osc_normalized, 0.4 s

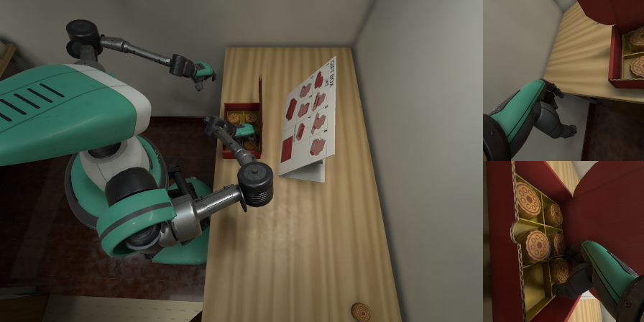R 464 17 813, 13 -44 -89, 97 25 3, 38, tips 14 11 124, 15 83 125, 6 45 63, -10 42 56, -22 41 51. L 423 344 887, -3 17 -99, -98 -20 0, 45, tips 15 -6 124, 15 -87 126, 6 -43 74, -9 -40 66, -22 -39 60. Base. Camera 220 -411 1758, 17 36 -92, 88 -48 -3

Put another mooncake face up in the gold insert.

[-0.001, -0.001, 0.164, 0.000, 0.000, 0.000, 0.03, 0.012, -0.023, 0.000, 0.006, 0.007, 0.000, 0.000, 0.000, 0.000, 0.000, 0.000, 0.000, 0.000, 0.000, 0.000, 0.000, 0.000, 0.000, 0.000, 0.000, 0.000, 0.07, 0.000, 0.000, 0.000, 0.000, 0.000, 0.000, 0.000, 0.000, 0.000, 0.000, 0.000, 0.000, 0.000, 0.000, 0.000, 0.000, 0.000, 0.000]
